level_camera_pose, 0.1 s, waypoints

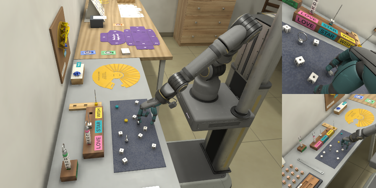R 53 628 637, -4 97 -24, -99 0 17, 22, tips 13 15 105, 13 63 106, 5 36 62. Camera 665, 3 60 80, 100 -5 0
R513657409496597476401500517022t500500500i500500500m500500500

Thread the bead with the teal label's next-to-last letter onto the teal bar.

R513659408496597476401500517021t500502500i500498500m500500498
